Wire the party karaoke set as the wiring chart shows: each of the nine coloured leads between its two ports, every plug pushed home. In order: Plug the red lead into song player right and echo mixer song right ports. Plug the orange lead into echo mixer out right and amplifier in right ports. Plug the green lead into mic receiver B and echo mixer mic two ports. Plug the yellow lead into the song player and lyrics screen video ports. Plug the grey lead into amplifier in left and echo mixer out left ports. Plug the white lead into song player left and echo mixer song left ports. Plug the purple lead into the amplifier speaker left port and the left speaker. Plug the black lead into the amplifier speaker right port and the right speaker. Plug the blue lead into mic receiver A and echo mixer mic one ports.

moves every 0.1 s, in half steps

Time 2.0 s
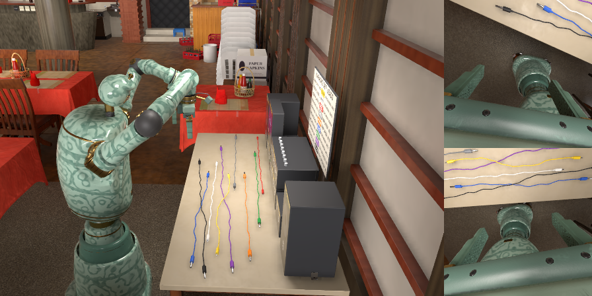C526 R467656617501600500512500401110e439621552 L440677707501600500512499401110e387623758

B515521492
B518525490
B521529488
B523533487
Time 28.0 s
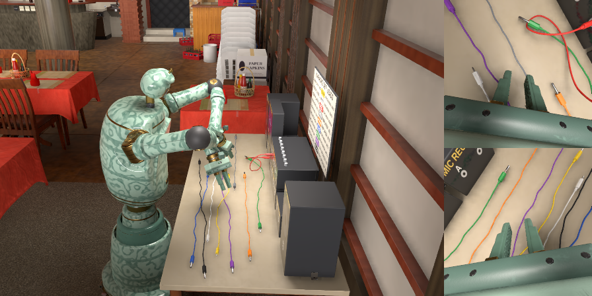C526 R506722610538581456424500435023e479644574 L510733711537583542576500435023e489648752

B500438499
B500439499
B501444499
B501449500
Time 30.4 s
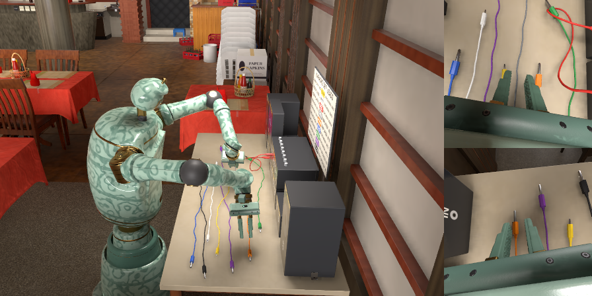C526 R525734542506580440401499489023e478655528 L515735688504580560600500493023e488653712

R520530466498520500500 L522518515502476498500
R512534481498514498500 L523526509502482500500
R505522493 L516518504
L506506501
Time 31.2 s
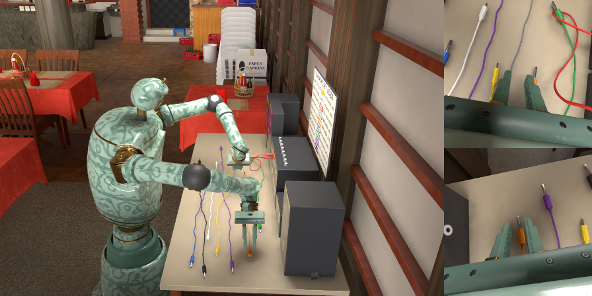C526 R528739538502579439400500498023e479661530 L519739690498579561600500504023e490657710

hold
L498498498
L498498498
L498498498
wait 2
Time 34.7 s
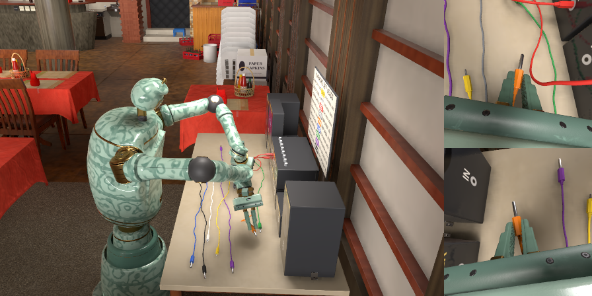C526 R532734561523579442404508473013e484658540 L532741688524579557593499463013e490657711

R515466596505464491500 L508488485498536498500
R515468598505464491500 L510492483498538498500
R515468596505464491500 L510494483498538498500
R515468598505464491500 L508494483498538498500
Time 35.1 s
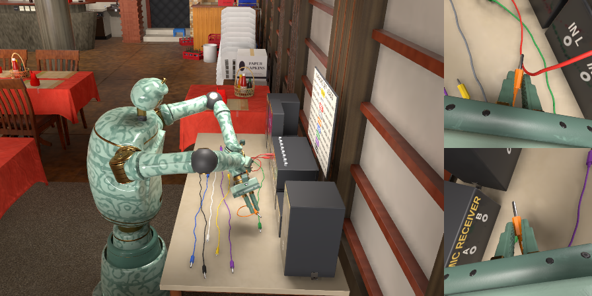C526 R536727582542578453415515450013e485654548 L534739685539579547580497440013e488655714

R513468598507464493500 L506492483498536500500
R513468598507464493500 L506494481498536500500
R513468598509464493500e505500529 L508494481498538498500
R513468600509464493500 L508494481498538498500
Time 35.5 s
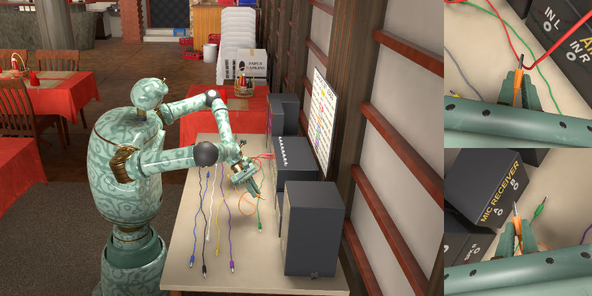C526 R538721602556577469431522431013e486652555 L536738681551579534561495421013e486653718

R513468598509464493500 L506494483498536500500
R511466600509464493500 L506494483498536500500
R511468600509464493500 L508494483496538500500
R511468600511464493500 L510496481496538498500
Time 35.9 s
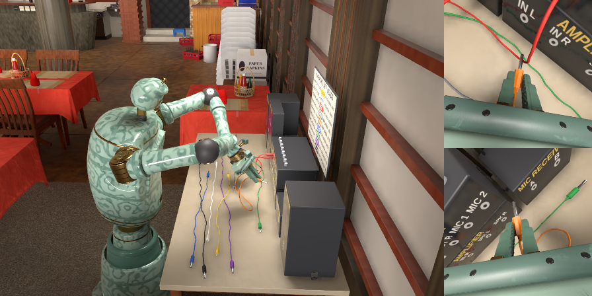C526 R541714623565575489452529417013e487651562 L537737678559579519537494407013e483652723

R509468600511464495500 L516498484498536498500
R509468598510464497500 L524502485498536500500
R509468598510464497500 L532504488498536500500e489524527
R509472598510464497500 L535506490496534500500e489532529
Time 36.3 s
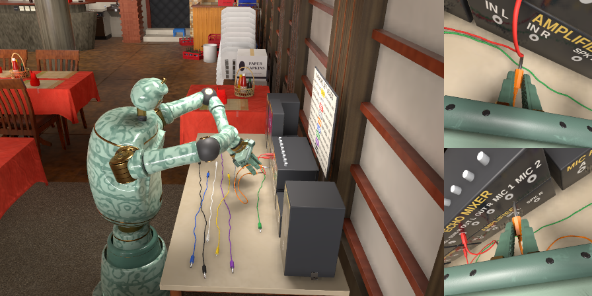C526 R543707644567574511475536410013e487653569 L542737674562579502512493401013e481655728

R512494588510466497500 L533506494498528500500e494526517
R516520570510470497500 L527506495498520500500
R517538540506480499500 L517502496498510500500
R516542514504488498500
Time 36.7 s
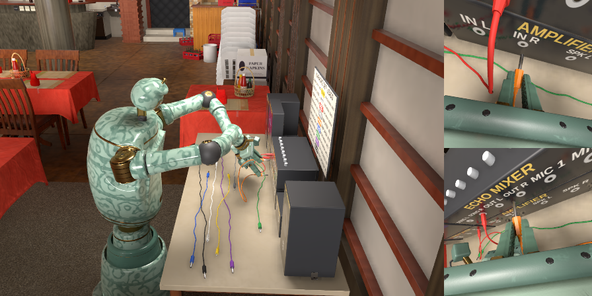C526 R546710659563572529494541409013e488660575 L548739673561579491497491400013e480659731

R510530501
hold
hold
hold
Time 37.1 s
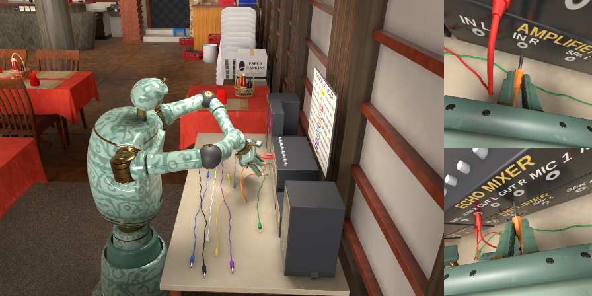C526 R548714659563571531497542409013e489664574 L548739673561579491497491400013e480659731

R498500500
L498500500500502500500
R498500498
hold
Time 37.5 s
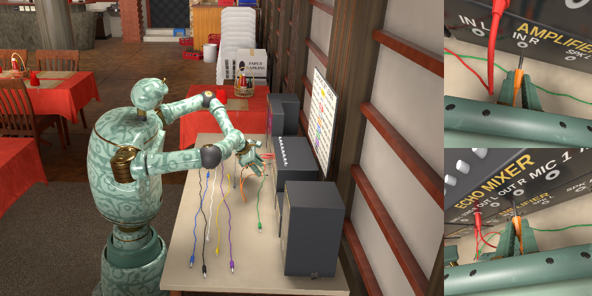C526 R547714659563571531497542409013e489664574 L548739673561579491496491400013e480659731

L500498500
hold
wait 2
R500500496500498502500
R503500492
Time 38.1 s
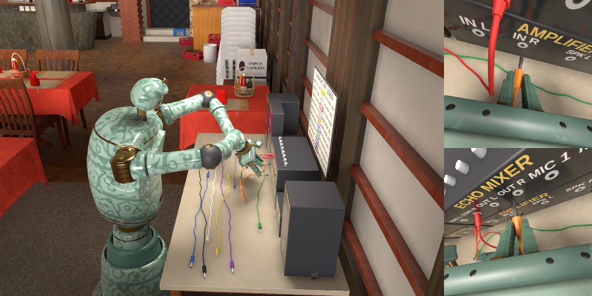C526 R548714659563572531497542409013e489664574 L548739673561579490496491400013e480659731

R503500490500498502500 L502498500
R503500490 L506498501
R503500492500498502500 L508498501
R503502492500496502500 L508496501500500502500
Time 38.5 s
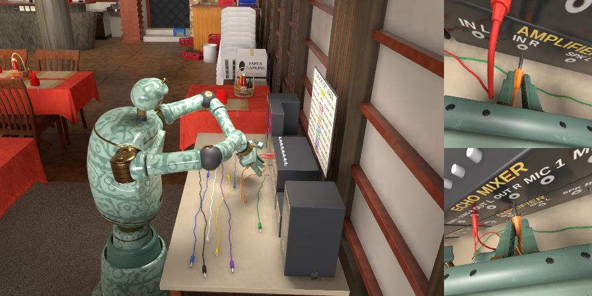C526 R549714657561572532497542409013e489664572 L549739673561579490496491400013e480659731

R507500495 L508496501
R508500497 L506496501500498502500
R508498499 L508498501
R508498499 L510498501
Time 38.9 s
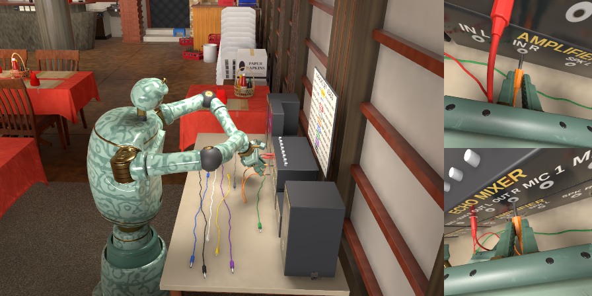C526 R550715656560573533498542409013e489665572 L551738674560580491497491400013e481658730

R510498499 L510500499
R510500499 L510498499
R512500501 L512498499
R510500499 L512498499
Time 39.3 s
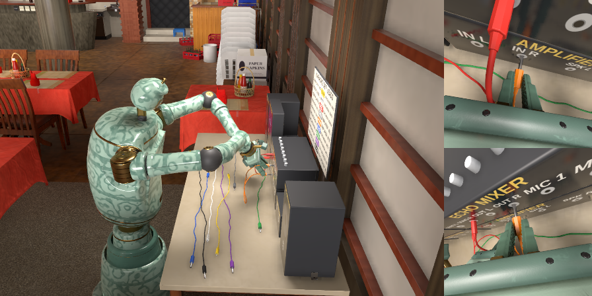C526 R553714656560573533498542409013e489665573 L554738673560580491497491400013e482659729

R508498499 L512498499
R510498499 L512498499
R514498500 L512498499
R516500500 L516498500
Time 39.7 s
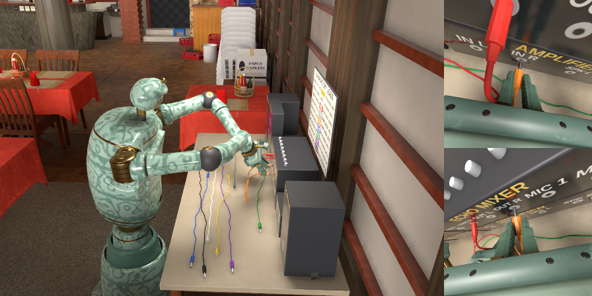C526 R554714656560573532498542409013e489666574 L555738673560580491497491400013e482659728

R516500500 L520498498
R514500500 L522498499
R516500500 L524498499
R520500498 L522498501500502498500
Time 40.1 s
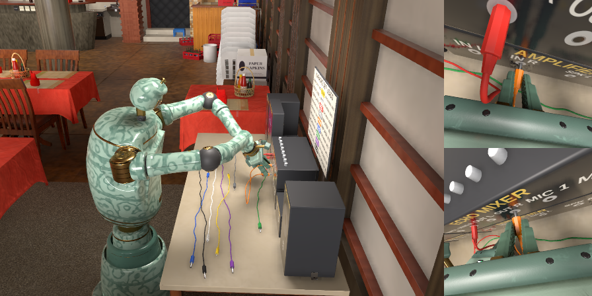C526 R555714656560573532498542409013e489666575 L557738673559580491497491400013e483659726

R522500499 L526498499
R526500499 L532498500
R528502499 L536498500
R524502501 L536496500e507512493
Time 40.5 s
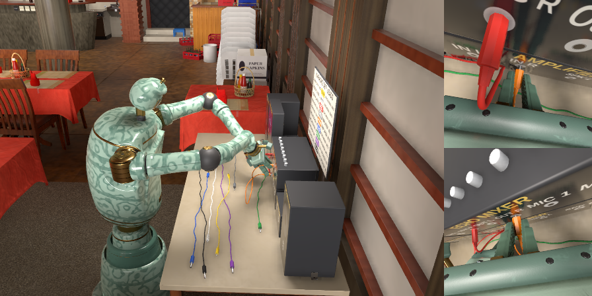C526 R558714656560573533498542409013e489667576 L559739673558581491497491400013e484659725

Le502512500
L518494500
hold
hold
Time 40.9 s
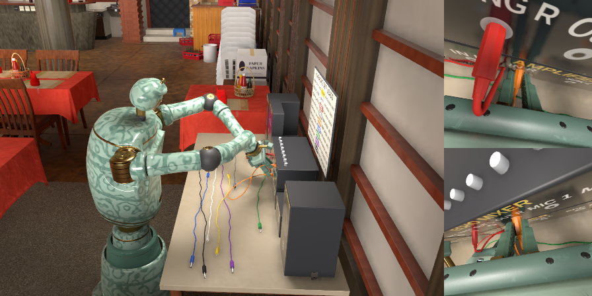C526 R558714656560573532498542409013e489667576 L560739673559580491497491400013e484661725

R508500499 L510494499
R502500498500500496511 L502494500500500496510
R500500498 L500494500
hold
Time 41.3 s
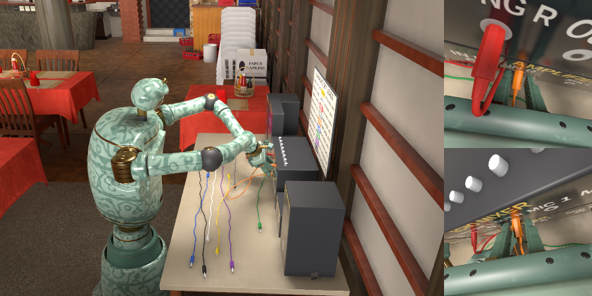C526 R559715655561573532498542409024e489667575 L560738673560580491497491400023e484661726

R496498502
hold
hold
hold
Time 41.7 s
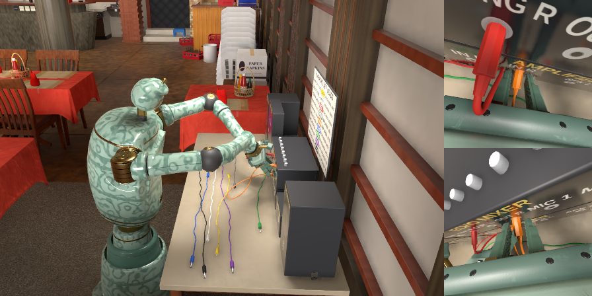C526 R558715656561572533498542409024e489667575 L560738673560579491497491400023e484661726

hold
hold
R485480492500502500500 L488486501500500502500
R470460482500506502500e501472474 L471474503500498502500
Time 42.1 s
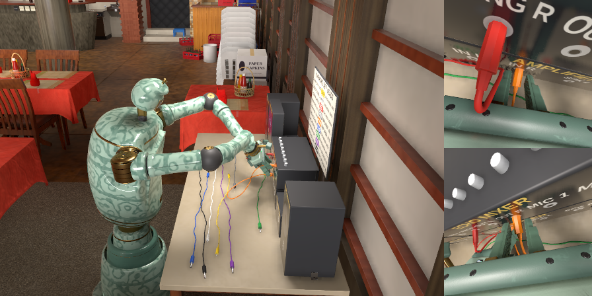C526 R556712655561572532498542409024e489666574 L559737673560580491497491400023e483660726

R461446469496514504500 L453470505500494502500
R460450461493524505500 L441478505502490504500
R472478448491532507500 L431486506501486506500
R483510438491536509500 L423488505501482506500
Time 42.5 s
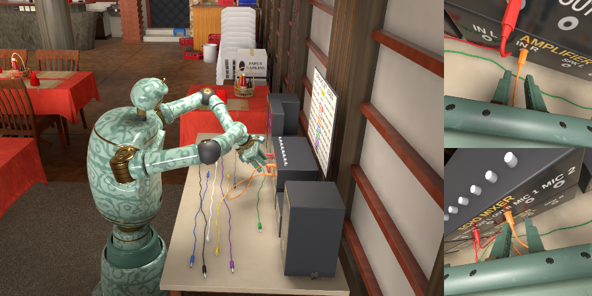C526 R550706646563576518480538410024e488656569 L546732675559581496505492401023e479655731

R490526430491538509500 L419488505501478506500
R490530428491538509500 L419488505501476506500
R490528430491538511500 L427488504501474508500
R490530432491538511500 L435488505503474508500
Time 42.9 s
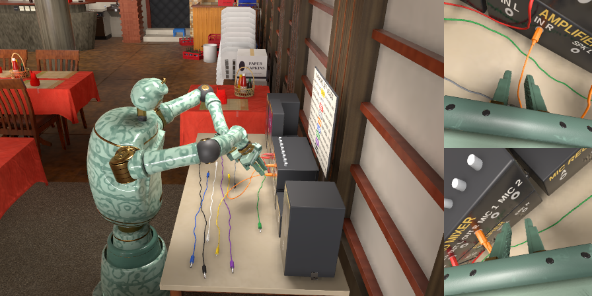C526 R548712631559581497454530417024e488654568 L531730676555583507523493403023e477651733

R490528434493538511500 L443488501503472508500
R488530432495538511500 L449488502501472508500
R488528434494536513500 L454488501499472510500
R485528436494536513500 L454488501499472510500
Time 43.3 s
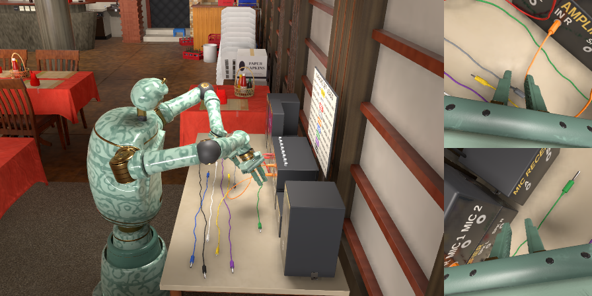C526 R546718618548585479431522431024e488654566 L520728676548586517542495409023e477648730

R485528436496538514500 L456488499499470508500
R485528436499538512500 L456488499499472508500
R487528436499538512500 L456488499499472508500
R485528438499536512500 L456488499499472508500
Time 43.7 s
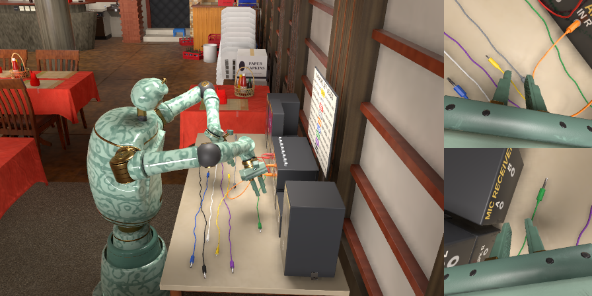C526 R543724604533588467413514452024e488656564 L511725676539589525559497420023e478645728

R485526440501536512500e504522480 L462484498499472508500
R485528440501538512500 L468482496497472508500
R487528440503538512500 L476478495497474508500
R487526442503536512500 L483476494497474506500
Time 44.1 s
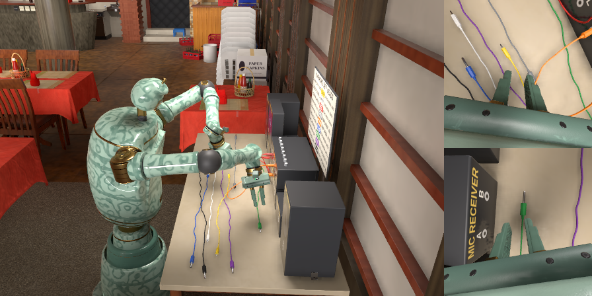C526 R540730592515591462403507477024e488661559 L505721676529591530574499433023e479643726

R484526444503534510500 L489474493497476506500
R486526450503532510500 L495474491497478506500
R490534465503526508500 L499476492498482504500
R494538481502518504500 L501480494498486504500
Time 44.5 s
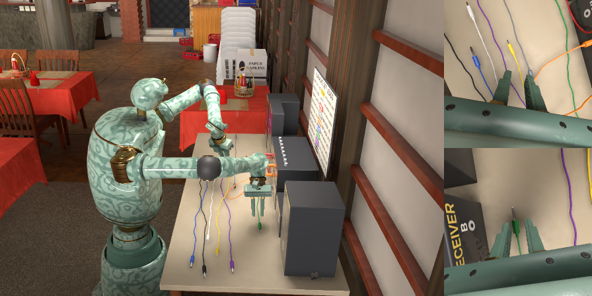C526 R538737583501593462400500498024e488665555 L504716674521593532583500445023e479641724

R495528493502508502500 L500488496498492502500
hold
R498500500500500500500
hold
hold
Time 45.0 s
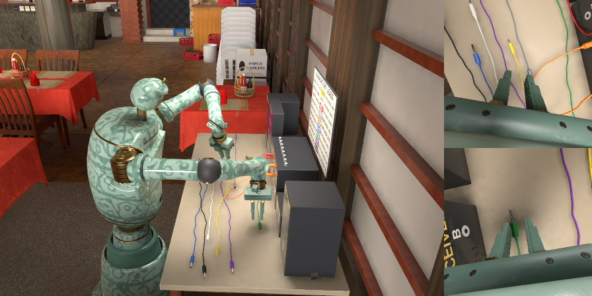C526 R538740582500593463400500500024e488668555 L504715673520593531585500447023e479641724

hold
R509514507
R519530512500502500500
R517542512
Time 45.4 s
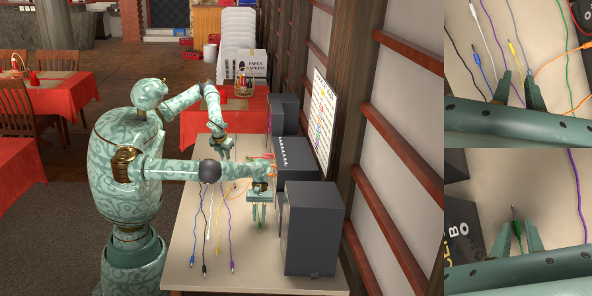C526 R540744584499593463400499501024e489670558 L504716673520593531584500447023e479641724

R511544507
R504538502500500498500
R500528500
R498514500
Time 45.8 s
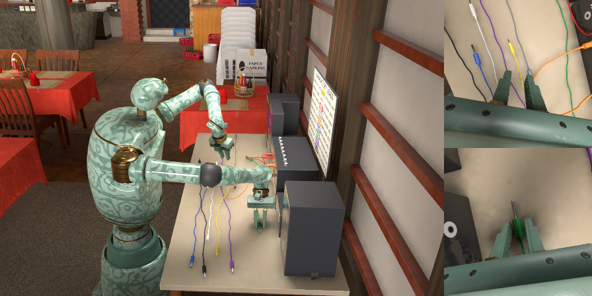C526 R541751585499593463400500502024e489676561 L504715673520593531584500446023e479641724

hold
R500504500500500500476
hold
hold
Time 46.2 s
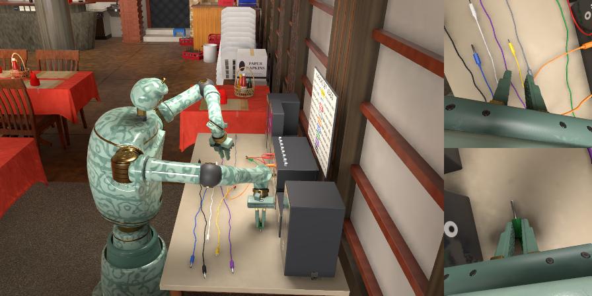C526 R542751585500593462400500502013e489676562 L504715673520593531584500446023e479641724

hold
hold
hold
R482486500
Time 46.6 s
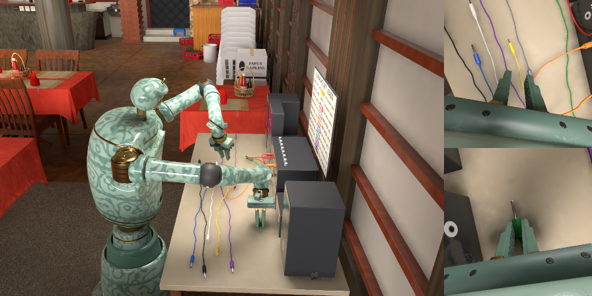C526 R541751585500593462400500502013e489676562 L504715673520593531584500447023e479641724

R466468496
R459450473
R458448447
R471462420
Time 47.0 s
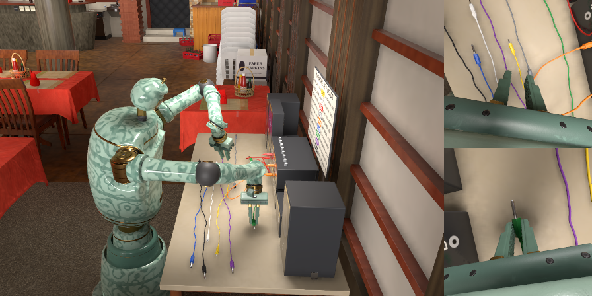C526 R533742578500593463400501501013e488668550 L504715673520593531584500446023e479641724

R485482402e476486415
R495494391500500502500
R497498391
R496496393
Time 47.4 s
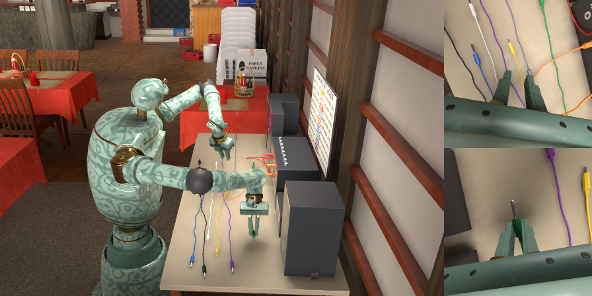C526 R532741556500593463400500501013e482666533 L504715673520593531584500446023e479641724

R494498393
R496498393
R499498391
R499498391
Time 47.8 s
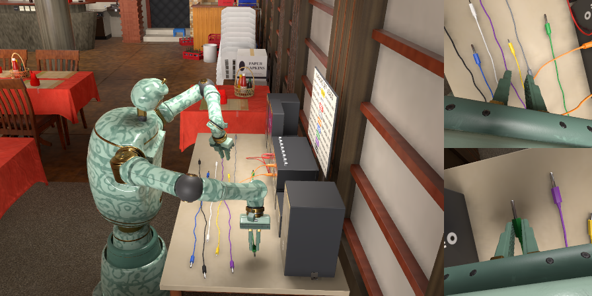C526 R532741533500593463400500501013e474665520 L504715673520593531584500446023e479641724

R497498391
R496498393
R498498393
R498498393
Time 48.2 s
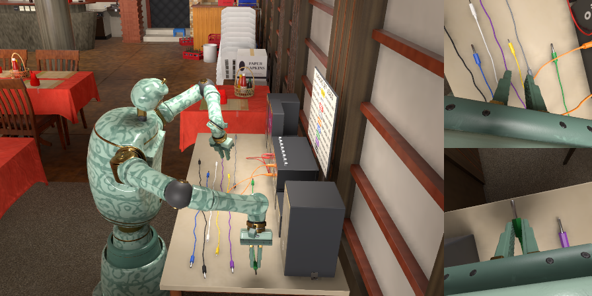C526 R532741511500593463400500501013e467665512 L504715673520593531584500446023e479641724

R496498393500498500500
R496498399
R497498407
R497496423498500500500
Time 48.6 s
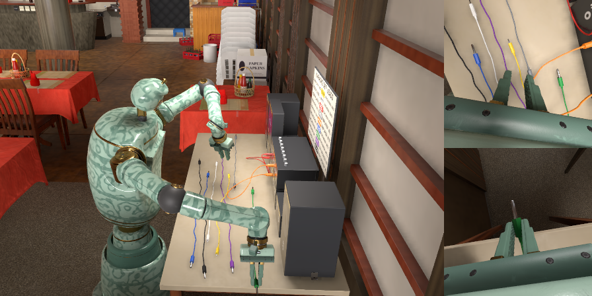C526 R531740490500593463400500500013e462667507 L504715673520593531584500446023e479641724

R497498441
R498498468
hold
hold
